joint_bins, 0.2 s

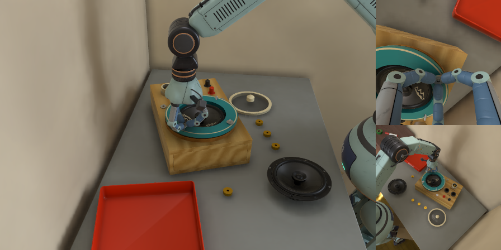R joints -16 39 84 -2 52 2, 551 160 127, 0 0 -100, 97 25 0, 13, tips 0 -14 132, 13 7 133, -13 7 132. Torso joints 318. Base. Camera 318 918 688, 23 -78 -58, -96 -28 1

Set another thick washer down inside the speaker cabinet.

125 127 121 128 136 131 0 128 129 127 128 128 128 129 128 127 128 128 128 128
